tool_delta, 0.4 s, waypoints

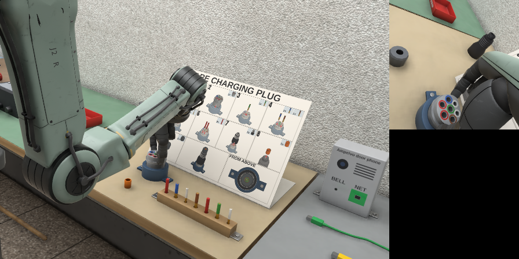R -51 436 919, -1 100 0, -33 -1 94, 33, tips 21 18 148, 21 86 150, 8 54 76, -14 52 68. Camera 504, 4 36 93, 99 -12 0

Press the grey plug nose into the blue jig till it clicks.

R500500502500500500506t499498500i499509500m500498510r500498508
